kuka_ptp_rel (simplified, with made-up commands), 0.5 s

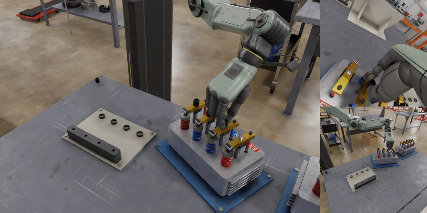R joints 10 50 52 -38 -91 72, 775 -242 198, -1 -3 -100, 7 -100 3, 3, tips 15 40 149, 25 70 150, 8 54 84, -13 51 74. Torso joints 758. Base. Camera 1205 -687 703, -69 39 -61, 50 87 -1

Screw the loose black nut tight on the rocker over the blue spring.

PTP_REL {A1 0.00, A2 0.06, A3 -0.16, A4 0.00, A5 0.07, A6 0.05}
GRIP(9.8)
SET_thumb({thumb_x -2.6, thumb_y -13.9, thumb_z 2.6})
SET_index({index_x -3.1, index_y 12.9, index_z 2.6})
